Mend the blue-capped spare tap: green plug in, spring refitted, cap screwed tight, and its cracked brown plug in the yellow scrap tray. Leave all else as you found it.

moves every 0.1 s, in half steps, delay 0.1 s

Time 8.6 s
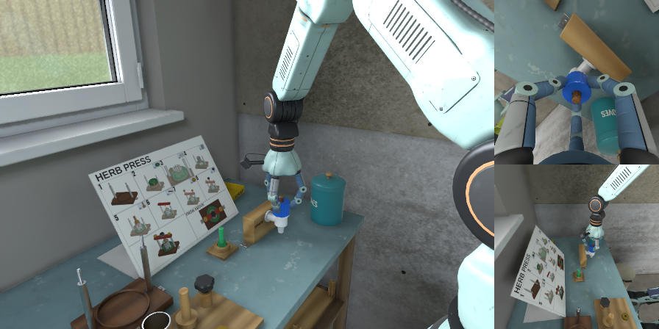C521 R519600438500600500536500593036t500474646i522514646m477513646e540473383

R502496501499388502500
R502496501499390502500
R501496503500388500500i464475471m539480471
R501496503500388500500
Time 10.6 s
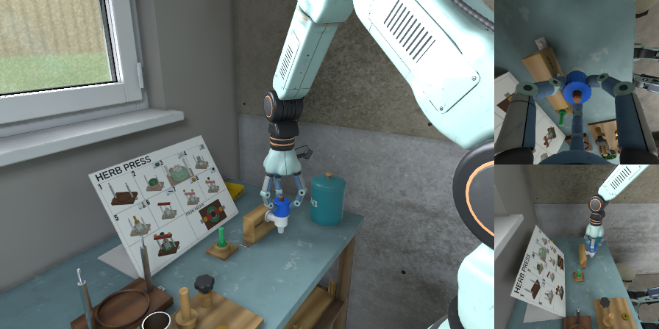C521 R519599439500600500512500401036t500475646i523512646m478515646e540473383

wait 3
Rt500529484i465482476m532478477
Rt500513495i484492493m515489493
Rt500499500i501500500m500500501
Rt500497500i502501500m498501500
Rt500496500i503502500m496502500
Rt500495500i504503500m495502500
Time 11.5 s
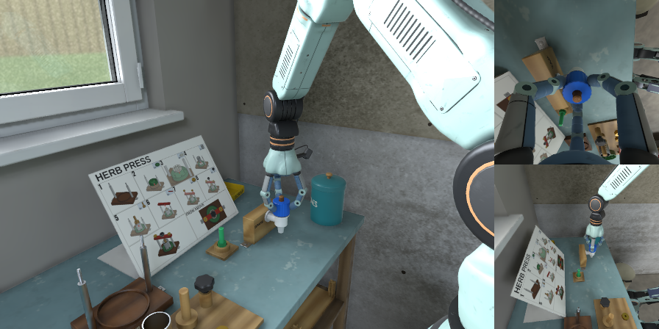C521 R519599439500600500512500401040t500472646i525513646m476516647e540473383

Rt500495500i504503500m495501500
Rt500497500i502502500m497500500
R500500500500504500500
R500498500500538500500
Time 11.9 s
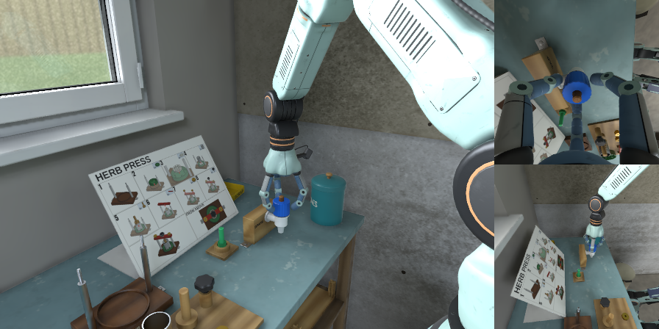C521 R519599439500600500512500401050t500467646i529516646m471517646e540473383

R501496498500582500500
R501498498501604498500
R500500500501610498500
R500500500500612500500
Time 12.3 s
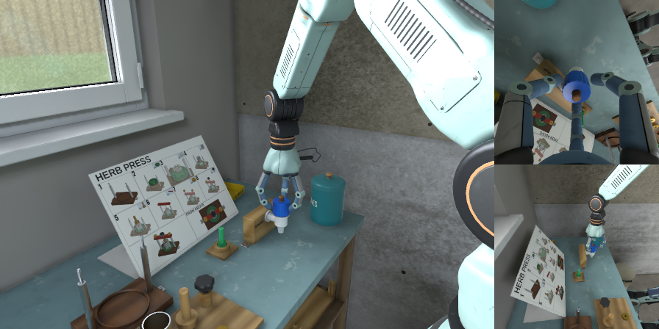C521 R519599438500600500463500407051t500467646i529516646m471517646e540473383

R500500500500610500500
R500502500501610498500
R500502500501610498500
R500500500500610500500
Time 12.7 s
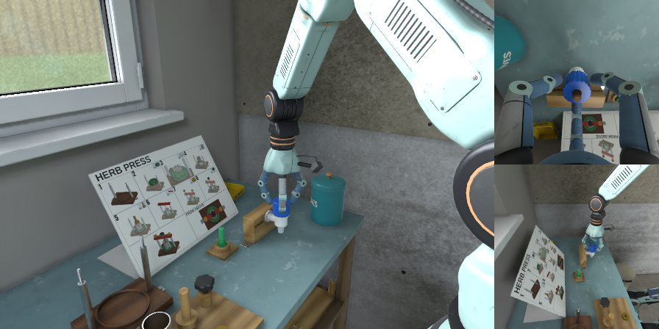C521 R519599438500600500406500466051t500467646i529516646m471517646e540473383

R500500500500612500500
R500500500500612500500
R500502500500612500500
R500502500500612500500
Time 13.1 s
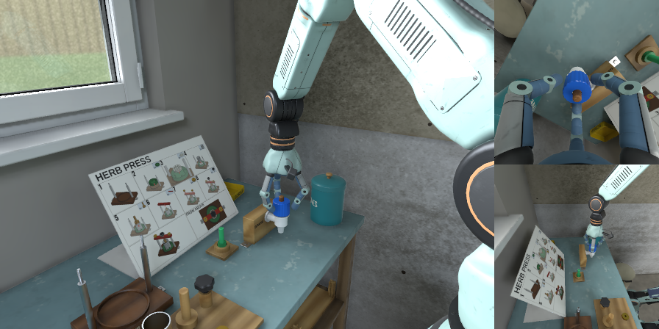C521 R519599438500600500411500546051t500467646i529516646m471517646e540473383

R500500500500610500500
R500500500500612500500
R500500500501612498500
R500500500501610498500
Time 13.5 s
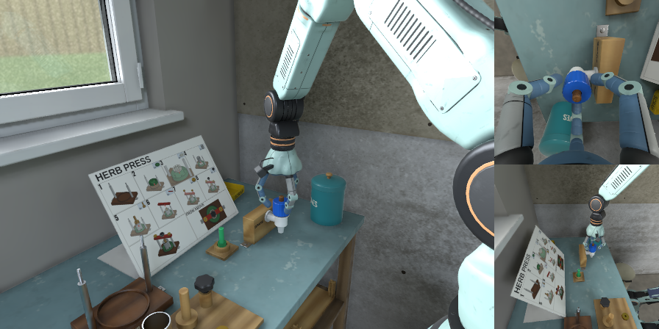C521 R519599438500600500475500597051t500467646i529516646m471517646e540473383

R500500500500612500500
R500502500500612500500
R500502500500610500500
R500500500500610500500
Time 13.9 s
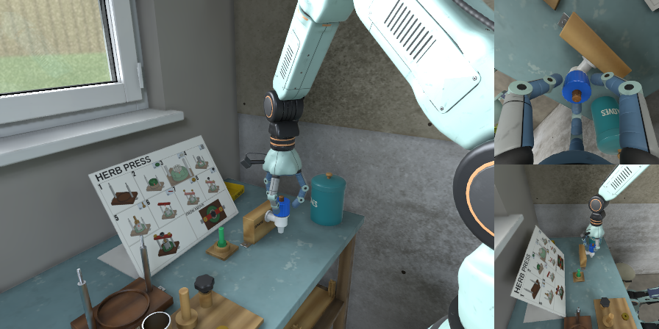C521 R519599438500600500555500583051t500467646i529516646m471517646e540473383

R500500500500610500500
R500500500501612498500
R500500500501610498500
R500500500500610500500
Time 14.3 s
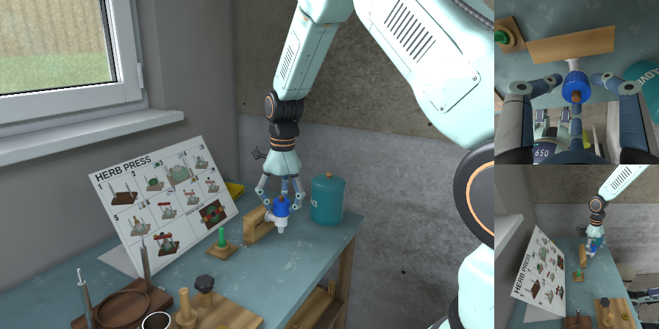C521 R519599438500600500599500515051t500467646i529516646m471517646e540473383

R500502500500610500500
R500502500501612498500
R500500500501608498500
R500500500500574500500
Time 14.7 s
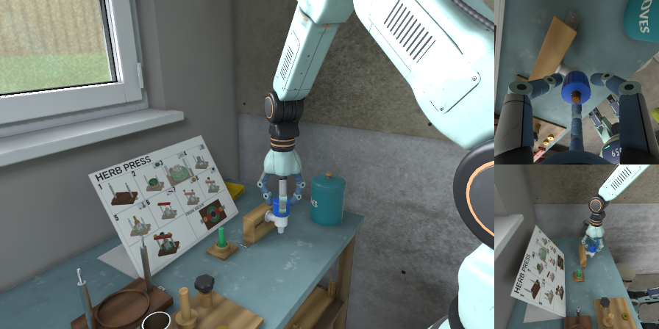C521 R519600438500600500578500437051t500467646i529516646m471517646e540473383

R500500500500530500500
hold
hold
Rt500503500i497499500m503498500
